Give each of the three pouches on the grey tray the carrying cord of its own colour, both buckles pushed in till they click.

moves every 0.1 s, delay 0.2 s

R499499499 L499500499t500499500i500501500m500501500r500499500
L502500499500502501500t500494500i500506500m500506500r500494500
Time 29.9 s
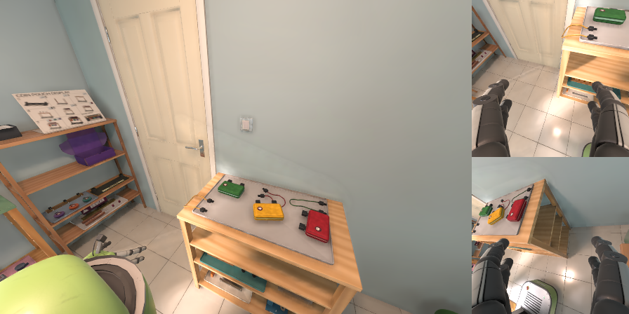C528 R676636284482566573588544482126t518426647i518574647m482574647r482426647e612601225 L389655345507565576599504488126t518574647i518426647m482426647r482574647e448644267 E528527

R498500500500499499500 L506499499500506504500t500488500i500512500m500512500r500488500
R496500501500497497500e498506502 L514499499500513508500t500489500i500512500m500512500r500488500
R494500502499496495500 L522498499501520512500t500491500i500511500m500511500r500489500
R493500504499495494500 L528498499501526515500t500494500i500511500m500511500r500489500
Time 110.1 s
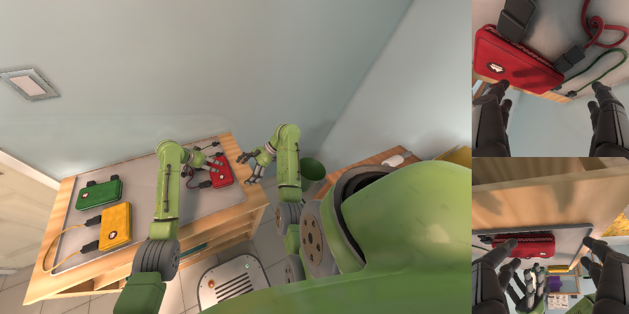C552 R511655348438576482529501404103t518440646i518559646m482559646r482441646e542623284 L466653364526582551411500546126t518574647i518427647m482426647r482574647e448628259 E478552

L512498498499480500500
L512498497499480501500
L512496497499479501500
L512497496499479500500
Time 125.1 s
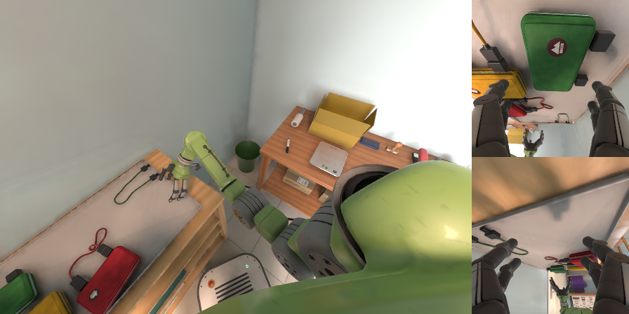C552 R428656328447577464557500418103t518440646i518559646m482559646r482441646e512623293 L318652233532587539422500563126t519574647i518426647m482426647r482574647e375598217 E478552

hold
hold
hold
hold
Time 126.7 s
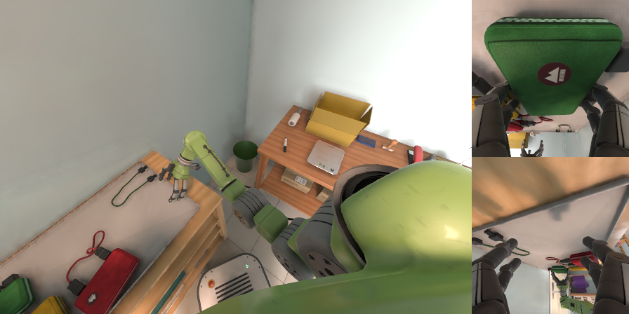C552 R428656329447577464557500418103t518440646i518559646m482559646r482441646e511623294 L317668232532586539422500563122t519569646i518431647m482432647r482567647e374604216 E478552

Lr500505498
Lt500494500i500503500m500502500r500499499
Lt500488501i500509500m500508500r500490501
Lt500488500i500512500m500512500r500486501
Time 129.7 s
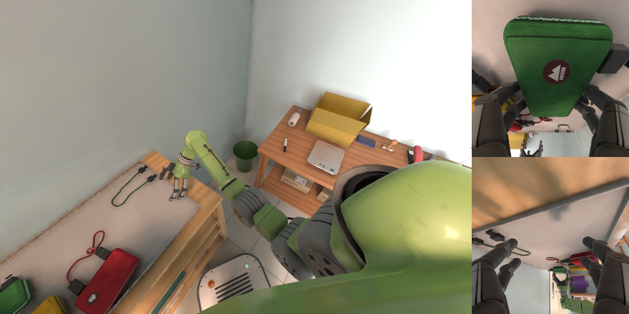C552 R429656331447577464557500418103t518440646i518559646m482559646r482441646e511622296 L318665233531587539421500562085t519553648i518453647m482454647r482549647e376606217 E478552

R509499524 L525489544500489500500
R509500524500500500500 L529495550501488499500
R508499522 L528497551501487499500
R507499516500500500500 L528499551501487499500
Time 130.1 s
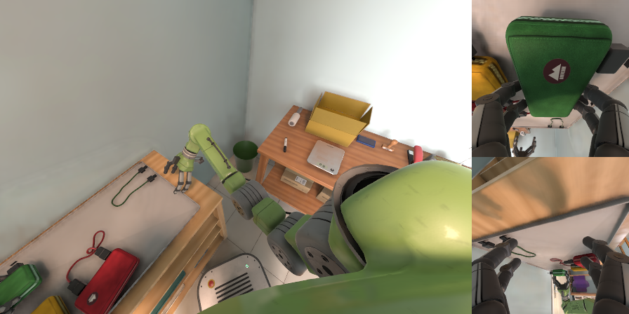C552 R432656341447577463557500418103t518440646i518559646m482559646r482441646e510619302 L326660250524587543413500550084t519553648i518453648m482454647r482549647e388615223 E478552

R504499509 L527499551501487500500
R503499504 L527499551501487500500
L528499551501487499500
L528499551501488499500
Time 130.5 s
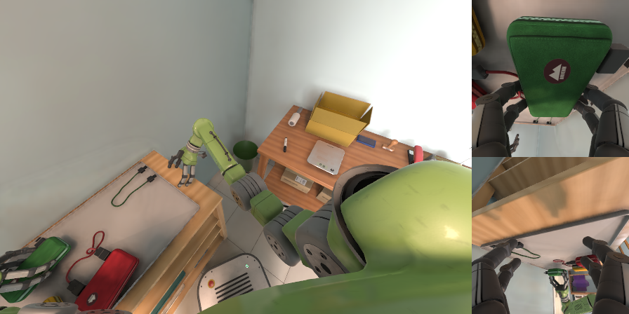C552 R433656346447576463557500418103t518440646i518559646m482559646r482441646e510617305 L336660268517587546406499535083t519553648i518453647m482455647r482548647e402624230 E478552

L528499551500488500500
L529498550500487500500
L531498548501486500500
L537499542501485500500
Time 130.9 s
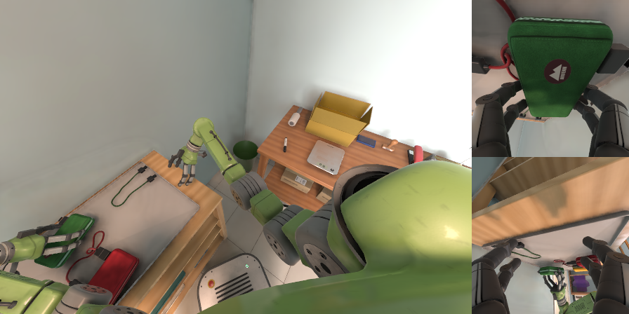C552 R434656346447577463557500418103t518440646i518559646m482559646r482441646e510617305 L348660292507587549401500514083t519553648i518453647m482455647r482548647e413629236 E478552

L543499536501485500500r500487500
L550499528501484500500
L553498522501484500500
L555499518500483500500
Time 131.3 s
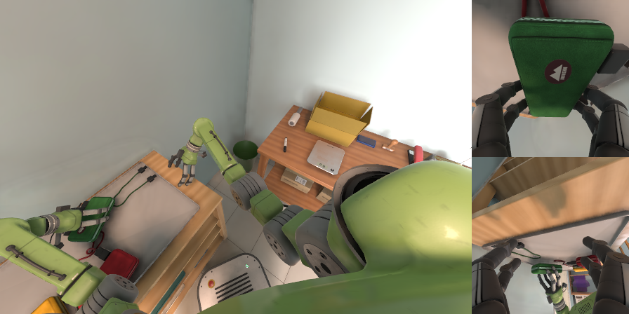C552 R434656346447577463557500418103t518440646i518559646m482559646r482441646e510617305 L364660307496587550400500492083t519553648i518454647m482455647r482548647e427634237 E478552

L555498516500483500500
L556499515500484499500
L555500515501484499500
L554500515501484500500
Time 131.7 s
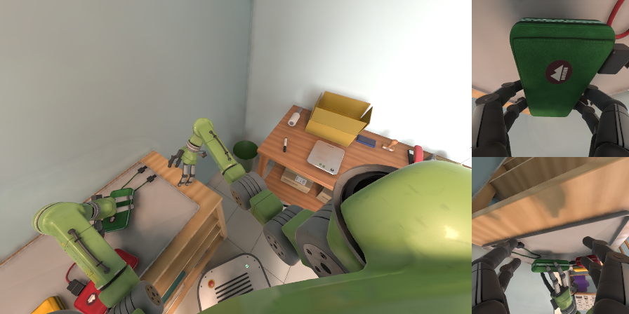C552 R433656346447577463557500418103t518440646i518559646m482559646r482441646e509617305 L384660314485587547404499471083t519553648i518454647m482455647r482548647e442637231 E478552

L551501514500485500500
L545505512500487499500
L536509509500489499500
L523513506500493499500
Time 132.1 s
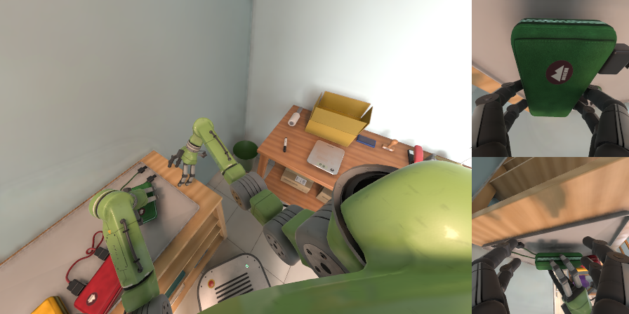C552 R433656346447577463557500418103t518440646i518559646m482559646r482441646e509617305 L405660320474587543413499450083t519553648i518454647m482455647r482548647e447637227 E478552

L512514503
L504511500
L502506499r500488499
L501502499
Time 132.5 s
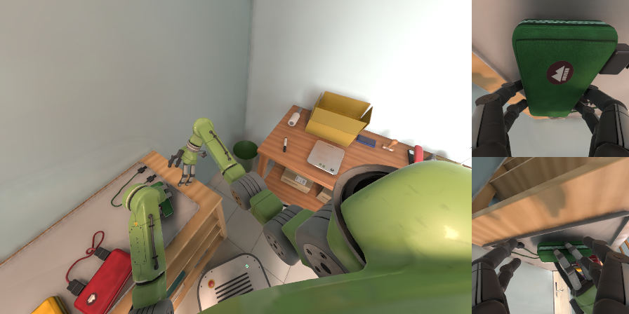C552 R433656346447577463557500418103t518440646i518559646m482559646r482441646e509617305 L413666322471587540418500443083t519553648i518454647m482455647r482548647e447638225 E478552

hold
hold
hold
L500500499
L499501499
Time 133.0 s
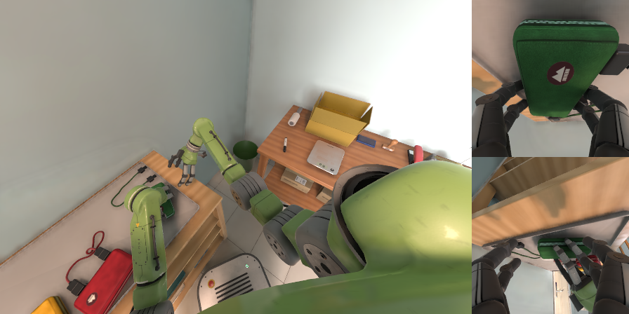C552 R433656346447577463557500418103t518440646i518559646m482559646r482441646e509617305 L413667322472587541418500443083t519553648i518454647m482455647r482547647e447638225 E478552

Le502484494
Le501484494
L500499498
hold
